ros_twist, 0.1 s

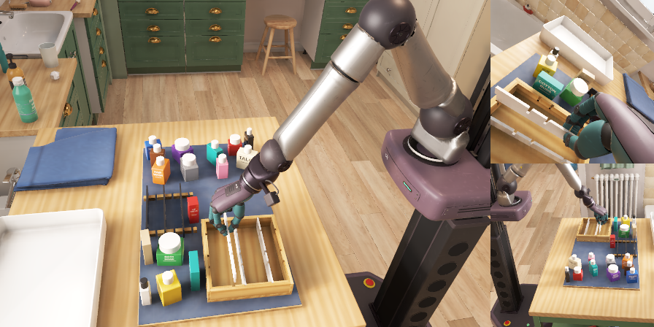R 588 57 102, -3 3 -100, 100 -4 -3, 0, tips 15 39 124, 24 54 125, 6 54 125, -10 42 56, -22 42 51. Base. Camera 707 745 872, -17 -76 -63, -98 17 6

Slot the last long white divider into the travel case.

twist: {linear: {x: -0.003, y: -0.003, z: -0.024}, angular: {x: 0.00, y: -0.03, z: 0.02}}
gripper: {position: 0.000}
thumb: {thumb_x: 0.000, thumb_y: 0.000, thumb_z: 0.000}
index: {index_x: 0.000, index_y: 0.000, index_z: 0.000}
middle: {middle_x: 0.000, middle_y: 0.000, middle_z: 0.000}
ring: {ring_x: 0.000, ring_y: 0.000, ring_z: 0.000}
little: {little_x: 0.000, little_y: 0.000, little_z: 0.000}
cmd_vel: {linear: {x: 0.000, y: 0.000}, angular: {z: 0.00}}
